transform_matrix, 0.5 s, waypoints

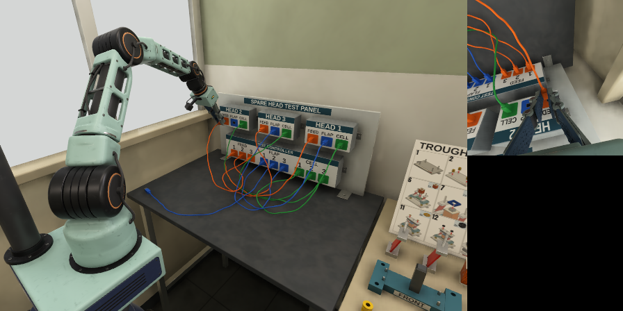R 719 259 231, 57 0 -82, 1 100 0, 13. Base. Camera -134 -508 570, 71 57 -41, 62 -79 -3
matrix: -0.823 0.008 0.568 0.719 0.008 1.000 -0.003 0.259 -0.568 0.002 -0.823 0.231; gripper: 0.013
base: 0.000 0.000 0.000

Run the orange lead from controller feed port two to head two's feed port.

matrix: -0.823 0.008 0.567 0.737 0.008 1.000 -0.003 0.260 -0.567 0.002 -0.823 0.233; gripper: 0.000
